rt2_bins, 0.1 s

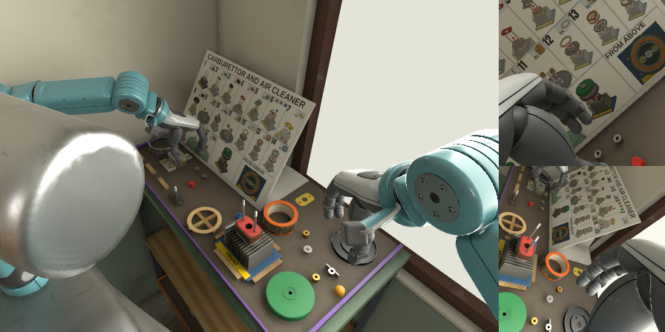R 404 -243 265, 0 0 -100, 75 66 0, 64, tips 15 7 125, 21 86 126, 4 86 126. L 567 194 112, -1 -5 -100, -94 33 -1, 46, tips 15 -16 125, 24 -77 126, 6 -77 125. Base. Camera 86 -267 620, 66 38 -64, 53 -85 4

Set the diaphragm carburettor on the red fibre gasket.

0 128 128 128 128 128 128 85 128 128 128 128 128 128 128 128 128 136 146 124 129 128 128 135 128 128 128 128 127 128 128 128 128 128 128 128
